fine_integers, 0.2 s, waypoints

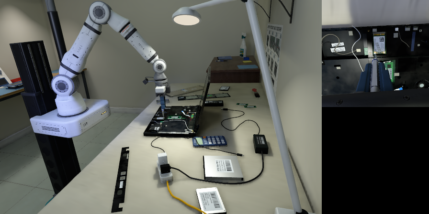R 509 214 95, 1 0 -100, -22 98 0, 11. Base. Camera 962 -798 505, -39 85 -35, 92 39 -9
50888,21443,9471,-3433,31151,-6,1130,0,0,0

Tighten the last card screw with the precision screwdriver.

50892,21446,8852,-2888,31207,-8,0,12,3,0
